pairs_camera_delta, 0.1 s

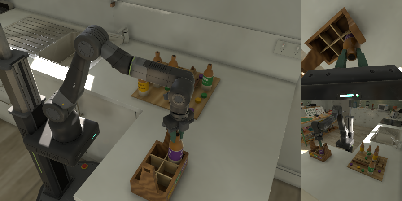R 102 143 1080, 0 75 66, 85 -35 40, 25. Camera 1924, 0 -76 -65

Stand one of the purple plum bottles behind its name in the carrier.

position x=+1 y=+21 z=+18 rotation rx=+0.1 ry=-0.1 rz=+0.0 grip=-25
